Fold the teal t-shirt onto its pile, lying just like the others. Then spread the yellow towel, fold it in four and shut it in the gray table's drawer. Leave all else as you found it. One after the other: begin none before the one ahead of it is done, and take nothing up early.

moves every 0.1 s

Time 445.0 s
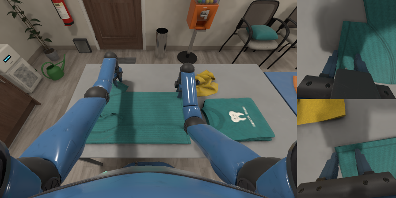C556 R555677379500600500500500400042e554635301 L443676405500600499448500414042e444608326 E500556

R500505499 L500507501e500501501
R500504500 L500505500
R500503500 L500504500
hold
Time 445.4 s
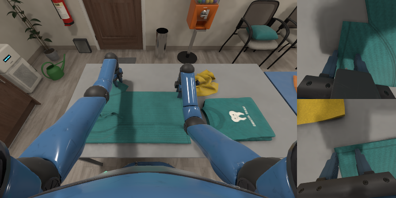C556 R555677380500600500500500400042e554635302 L443677405500600500448500414042e444607327 E500556

hold
hold
R500503499501500500496 L499504498499500500495
R500503497501500500490 L499504497499500500490
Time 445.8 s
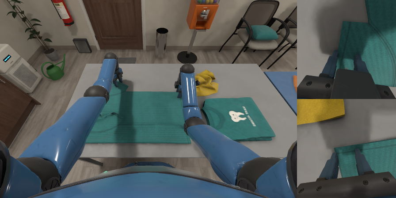C556 R555677379500600501500501400041e554635301 L443677405500600500448500414042e444607326 E500556

R500503496 L498504497
R500503497500500500490 L498504496500500500492
R500503498500500500495 L498504496
R500503497500500500492 L498504496499500500495
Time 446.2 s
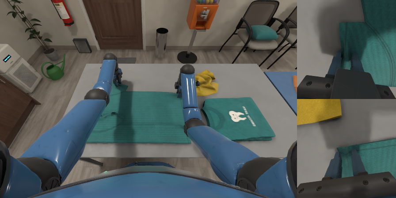C556 R555677378500600501500501400022e554636300 L443677404500600500448500415022e444610325 E500556

R500503497 L498504497
R500503497499500500495 L498504496499500500494
R500503497 L498504496
R500503497500500500494 L498504496500500500494
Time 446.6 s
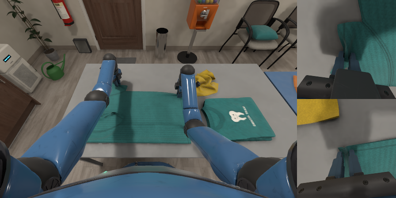C556 R555677377500600500500500400011e554637299 L442677403500600500448500415011e444612324 E500556

R500503496 L498504496
R500503497500500500497 L498504496499500501497
R500503497 L498504496
R500503497 L499504497
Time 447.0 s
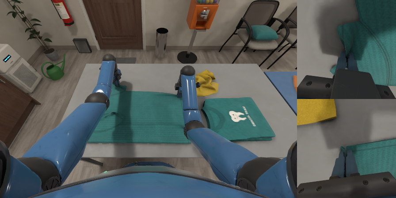C556 R555677375500600501500501400007e554638298 L441677402500600500448500415008e443614322 E500556

L499504497
hold
hold
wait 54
R499502499 L500502498500499500500
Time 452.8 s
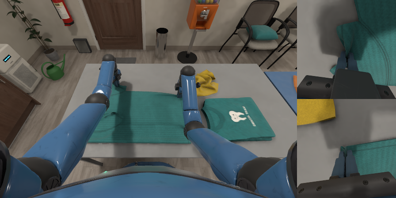C556 R555677375500600501500501400007e554638297 L441677402500600500448500415008e443614322 E500556

R499501498500500500500 L500501498
R500498498501500500500 L500498498501500500500
R500496498502500500500 L500495497502499500500
R500494498503500501500 L500492497502499500495
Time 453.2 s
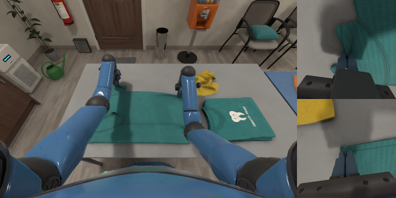C556 R555676374500600502500502400006e554639295 L441676400500600502449502414007e443618319 E500556

R500493498503500501495 L500490498502499500500
R500492499502500500500 L500491498502499500500
R500493499502500500500 L500491498503499500500
R500494499502500500500 L500491498
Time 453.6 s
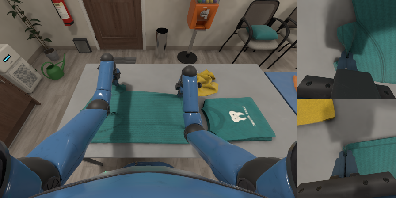C556 R555673374500600506500506400005e554640294 L441672400500600506450505413004e443621317 E500556

R500494498502500500500 L500493498502499500500
R500495499502500500500 L500494499
R500497499 L500496499
R500498500 L500498499501500500500
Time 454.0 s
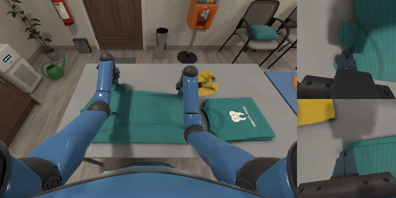C556 R555671373500600509500509400004e554641293 L441669399500600508451506413004e443622316 E500556

hold
hold
hold
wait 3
R500500499501500500500 L500499500
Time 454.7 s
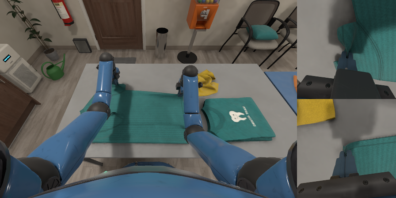C556 R555671373500600509500509400004e554641293 L441669399500600509451507413004e443623315 E500556

R500499499502500500500 L500496498501499499500
R500497498502500500500 L500492496503498499500
R500495497504500500500 L500489493506497500500
R500495496505500500500 L500485490507496500500
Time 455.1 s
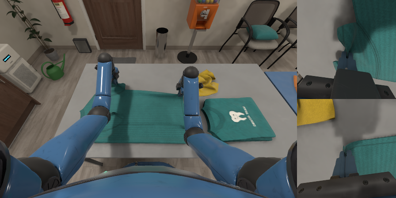C556 R555670372500599513500513401004e554642291 L441665397500599515454513412004e443627311 E500556

R501494495506500500500 L501483489508496499500
R501493495506500500500 L500481489509496499500
R500493495506501500500 L500481488509495499500
R500493496506501500500 L500481487509495498500
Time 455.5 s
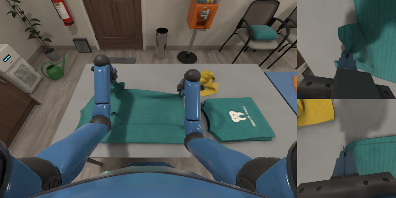C556 R555667370500597522499522403004e554645286 L441657392500596528461526412004e443634304 E500556

R500495495506500500500 L500484485509495498500
R500495494507500500500 L500486483509494498500
R500495493506500500500 L500487483509494497500
R500495493506500500500 L500487482509494497500
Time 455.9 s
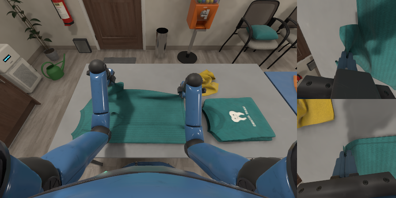C556 R555665368500595532499532405004e554647280 L441651384501591542470540414004e443641294 E500556

R500495493506500500500 L500487482508494497500
R500496493506500500500 L500488482508494497500
R500496493506500500500 L500490481508494497500
R500497493505500500500 L500492480508494496500
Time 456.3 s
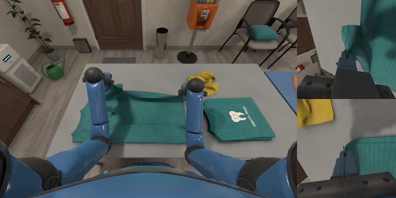C556 R555663364500592540499540408004e554650273 L441646376500585553480552417004e444646284 E500556

R500498492505500500500 L500494479508493495500
R500498492505500500500 L500496479507493495500
R500499492505500500500 L500497479507494495500
R501499492505500500500 L500497478507494495500
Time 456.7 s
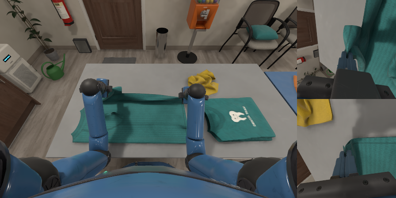C556 R555662361500588547499547412004e554652266 L441644366501578563493562422004e444651272 E500556

R501499493505500500500 L500498478506493495500
R500500492505500500500 L501500478505493495500
R500501492504500500500 L501504479504494495500
R500501493504500500500 L500507479503494494500
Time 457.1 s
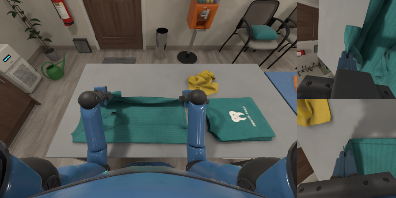C556 R555662358500585552499552415004e553653259 L441645356501573568506568427004e445654258 E500556

R500502493504500500500 L500508479503494494500
R500502492504500500500 L500508479503494494500
R500502492504500500500 L500508479503494494500
R500503492504500500500 L500508479502494494500
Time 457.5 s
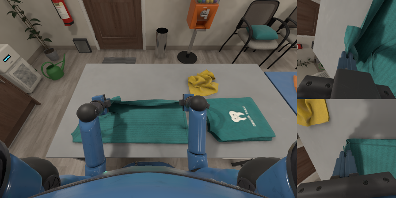C556 R555664354500582558499558418004e553654251 L441648347501570571519570431004e446654243 E500556

R500503493504500500500 L500510480501494494500
R500503493504500500500 L500513481501494494500
R500504493503500500500 L500515482500494494500
R501505493503500500500 L500515482500494495500
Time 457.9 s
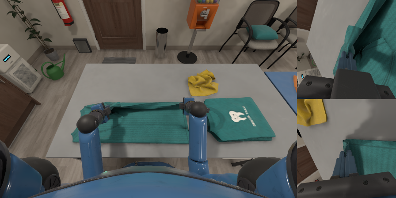C556 R555665351500579562500562421004e553654244 L441654338501570572532568434004e447653229 E500556

R501504494503500500500 L500514483500495495500
R500503495503500500500 L500512485500496495500
R500503496 L500509489500496497500
R500503497501500500500 L500506493500497498500
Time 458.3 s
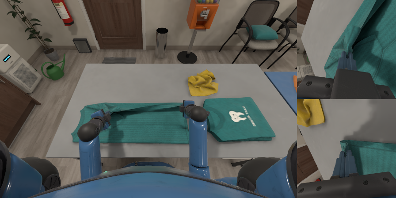C556 R555667349500577564500564423004e553654238 L441659333500570572540566436004e448650218 E500556

R500501499 L500503496
L500501499
hold
L500500500
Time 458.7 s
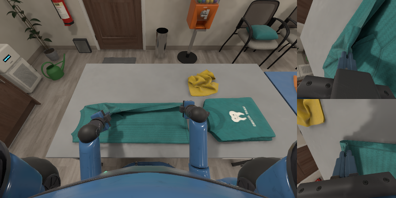C556 R555667349500576564500564424004e553654237 L441660332500570572540566436004e449649216 E500556

hold
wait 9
R500500499 L500501498500500499500
R500501498501500500500 L500502497500499499500
R500502497 L499503495501498499500
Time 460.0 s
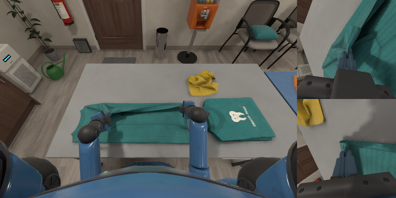C556 R555667348500576565500565424004e553654237 L441660331500570572541565436004e449649215 E500556

R500503497501500500500 L499505493501498498500
R501503497502500500500 L499506491501498498500
R501504496502500500500 L499506491501498498500
R500504496502500500500 L499506491501498497500
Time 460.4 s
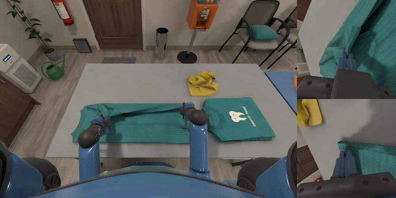C556 R555669347500575566500566425004e553654233 L440663328500569573545565439004e450647209 E500556

R500504496502500500500 L499507492
R500504497502500500500 L499509492500499498500
R500504497502500500500 L499509493501498498500
R500504498 L498508494
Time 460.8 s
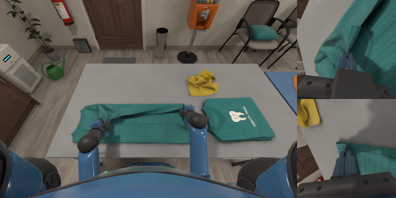C556 R555671345500573568500568427004e553653229 L440667324501568573549564440004e453644204 E500556

R500503498502500500500 L498507495501499499500
R500503498 L499505496
L500504497
hold
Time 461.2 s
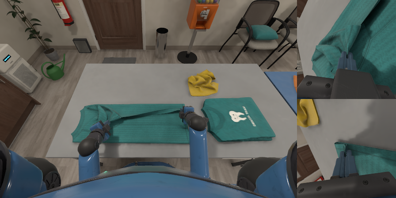C556 R555672345500572570500570428004e553653227 L439669323501567574550564441004e454642202 E500556

R500500500
hold
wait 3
R500500500 L500500500
Re500495498 Le500495499
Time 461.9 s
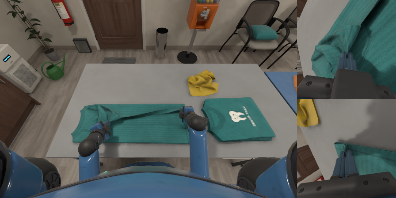C556 R555673345500572570500570428004e553653227 L439669323501567574550564441004e454643202 E500556

Re500491497 Le500491498
Re500489497 L500501499e500489498
R500501500e500488496 Le500487498
Re500485496 Le500485498
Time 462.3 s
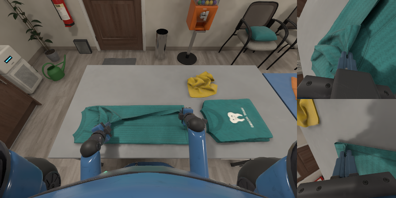C556 R555678345500572570500570428004e552653226 L439674322501567574549564441004e454643201 E500556

Re500483496 Le500483499
Re500481496 Le500482499
Re500480496 Le500481500
Re500480497 Le500480500
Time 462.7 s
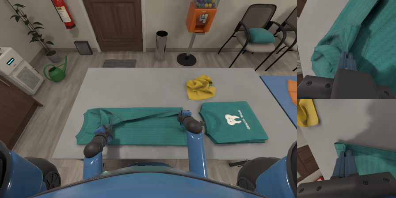C556 R555686345500572570500570428004e552653225 L439683322501567574550564441004e454643201 E500556

Re500479497 Le500480501
Re500479498 Le499480501
Re500479499 Le499481502
Re500480499 Le499481502
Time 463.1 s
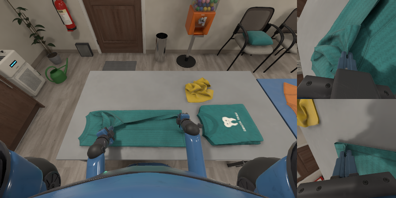C556 R555695345500572570500570428004e552653224 L439692322501567574549564441004e454643201 E500556

Re500480500 Le499482502
Re500480500 Le499482503
Re500481501 Le499483503
Re500484501 L500499500e499485503
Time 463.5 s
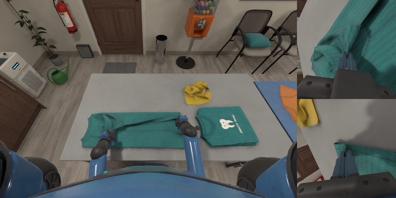C556 R555704345500572570500570428004e552653224 L439701322501567574549564441004e454644202 E500556

R500499500e500486501 Le499488503
Re500489501 Le499490502
Re500491501 Le500492502
hold
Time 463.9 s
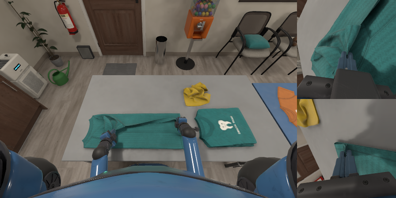C556 R555708345500572570500570428004e552653225 L439705323501567574550564441004e454644204 E500556

hold
hold
hold
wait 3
L499501498498499500500
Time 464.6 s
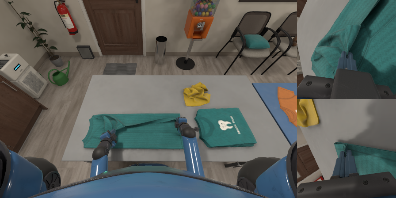C556 R555708345500572570500570428004e552652225 L439705322501567574550564441004e454643204 E500556

R501500499500500500510 L499503496496499500510
R501500496499500499507 L500503495493500500508
R500499494498500499522 L501502494491501501522
R500498492496500500500 L501499492490502502500
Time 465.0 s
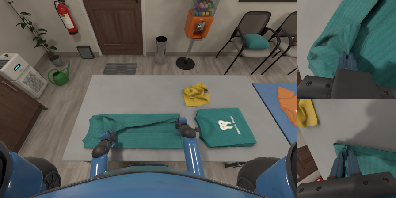C556 R555708343501573568500568427012e552652224 L439706320500574567549558435012e453644204 E500556

R500497489495500500522 L501497490490503502522
R500497487494500500500 L500497490490503502500
R500497487493500500527 L500497490491503502522
R500497487492500500500 L500496490491503502500
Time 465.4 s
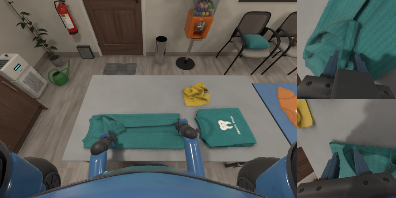C556 R555707338500579561500561421042e552652222 L439705316500583555544550425042e452645205 E500556

R500497488492500500500 L500496490491503502500
R500494491493500500500 L499495493492504502500
R500490494494500500500 L497493497493504502500
R500489496495500500500 L496492498494504502500
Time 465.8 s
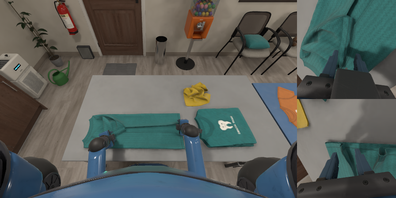C556 R555704334500585552500552415042e552652223 L439703313500590545538541417042e452646208 E500556

R500489496495500500500 L496491499495505502500
R501489497495500500500 L496491498496505502500
R501489497495500500500 L496491498496505502500
R500488496495500500500 L496490499495505502500
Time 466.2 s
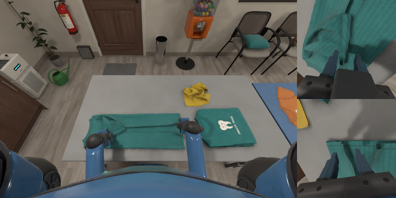C556 R556699332500589546500546411042e552652225 L437699312500592538530536412042e452647211 E500556

R500488496495500500500 L496490499495505501500
R500488496495500500500 L496491498495504501500
R500489497495500500500 L496491499495504502500
R500490497496500500500 L496492499495505502500
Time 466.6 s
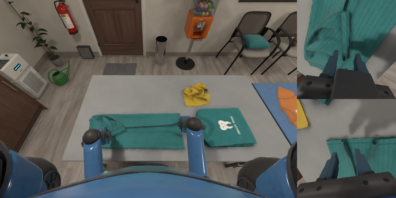C556 R556694330500592539500539408042e553653228 L435695311500595531523530407042e452649216 E500556

R500491497496500500500 L497493499496504502500
R500492498497500500500 L498494499497503501500
R500494499498500500500 L498496499498502501500
L499498500
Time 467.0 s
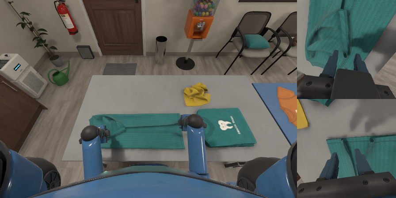C556 R556691329500594535500535406042e553653231 L434692311500596526518526405042e452650219 E500556

L500499500
hold
hold
L499502501498499500503
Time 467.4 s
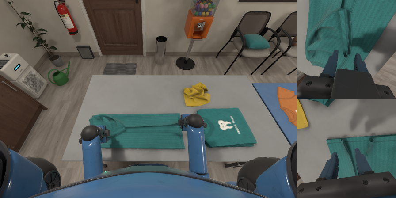C556 R556691329500594535500535406042e553653231 L434692311500597526518526405042e452650219 E500556

L498505503496497499504
L496508504494495499500
L495510505492493499506
L495512506491492499500
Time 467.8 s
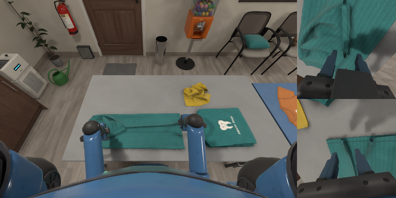C556 R556691329500594535500535406042e553653231 L432696313499599516527515405048e450652225 E500556

L495513506490492499500
L494513506490491499500
L494513506490491499500
L497515503494495499500
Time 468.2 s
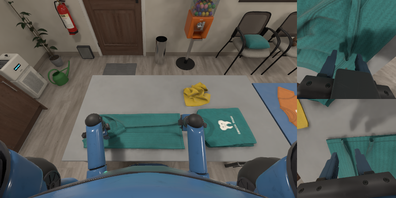C556 R556691329500594535500535406042e553653231 L430702316500600501539501408048e447654237 E500556

L499516501498499500503
L500515500
L500513500
L500510500
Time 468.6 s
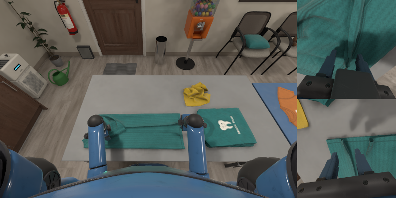C556 R556691329500594535500535406042e553653231 L430709316499600500539500408051e447654238 E500556

L500508500
hold
hold
hold
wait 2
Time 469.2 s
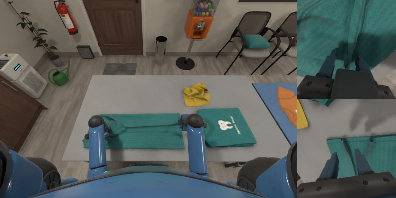C556 R556691329500594535500535406042e553653231 L430711316499600500539500408051e447654237 E500556

L500500500500500500489
hold
hold
hold
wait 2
